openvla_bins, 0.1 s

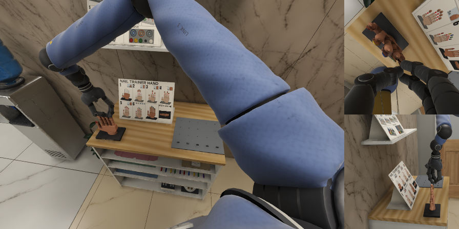R -372 -2 778, 22 68 70, 78 -55 30, 0, tips 0 -7 175, 15 7 177, -15 5 177. Head -26 43. Camera 745, 0 -72 -69

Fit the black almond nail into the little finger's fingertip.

128 128 128 128 128 128 0 128 128 128 128 128 128 128 128 128 128 128
